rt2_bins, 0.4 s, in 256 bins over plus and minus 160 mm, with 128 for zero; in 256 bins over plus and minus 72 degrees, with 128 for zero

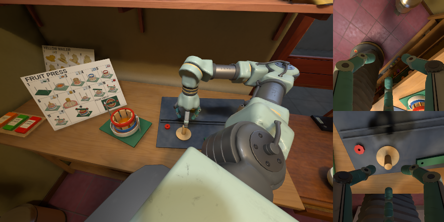R 254 -408 136, -7 6 -100, -100 -2 7, 58, tips 0 -37 147, 32 19 147, -31 19 147. L 472 294 219, 0 0 -100, 98 18 0, 60, tips 0 38 147, 33 -19 147, -33 -19 146. Base. Head -49 46. Camera 76 -62 585, 45 -52 -72, -76 -65 0

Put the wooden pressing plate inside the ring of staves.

0 128 127 120 128 128 128 150 128 128 128 128 128 128 128 128 128 128 128 128 128 128 128 147 128 128 128 128 128 128 128 128 128 128 128 128 128 128
